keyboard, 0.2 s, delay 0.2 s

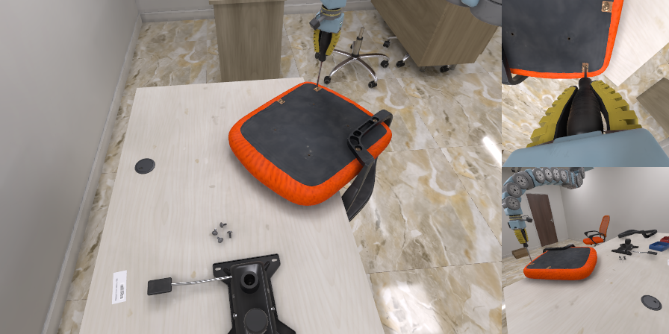R 250 613 1018, 0 100 0, -87 0 49, 18. Base. Camera 854, -1 78 63, 100 2 0

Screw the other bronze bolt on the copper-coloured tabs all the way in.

> q25 x13
